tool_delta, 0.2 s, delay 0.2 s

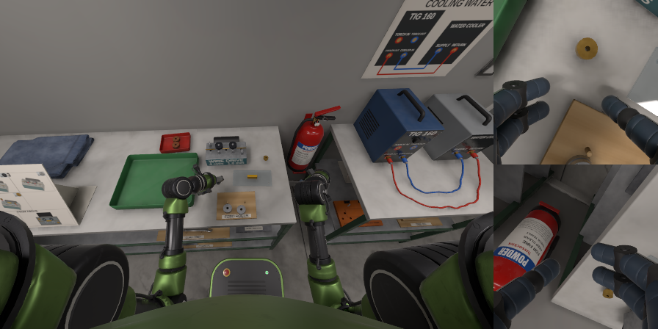R 258 682 359, 5 89 45, -82 29 -49, 27, tips 0 -23 145, 12 22 147, -12 22 146. L -157 735 360, 3 94 34, 89 -18 43, 45, tips 0 32 145, 12 -31 147, -12 -31 146. Base. Head 0 57. Camera 1661, 0 84 54, 100 0 0

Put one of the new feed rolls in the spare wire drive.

R500500500500500500499t500500500i500500500m500500500 L407521487520472503501t500500500i500500500m500500500 B500500500 E499499
